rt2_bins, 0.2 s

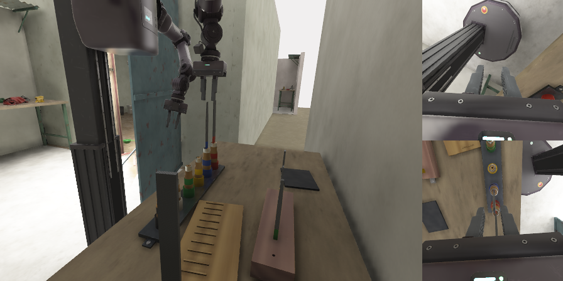R 338 -24 319, -3 -10 -99, -96 29 0, 26. L 144 219 156, -19 -23 -95, 97 10 -21, 30. Base. Camera 389 -784 379, -5 96 -28, 100 6 2

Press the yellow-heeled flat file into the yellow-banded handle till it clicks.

0 141 119 135 128 128 128 194 128 128 128 128 128 128 186 128 128 128
